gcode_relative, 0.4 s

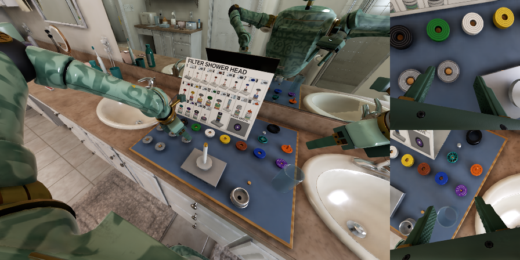R 499 -186 223, 38 26 -89, 57 -82 1, 64. L 495 239 83, 38 -26 -89, -53 -85 2, 64. Base. Camera 157 34 493, 64 29 -71, 42 -91 0

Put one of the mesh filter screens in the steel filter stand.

T1 G91 G1 X-1.6 Y9.2 Z-12.8 A0.2 B0.0 C1.8 S64.1
T2 G91 G1 X6.0 Y-5.4 Z-15.1 A-0.1 B-0.1 C-1.6 S64.5
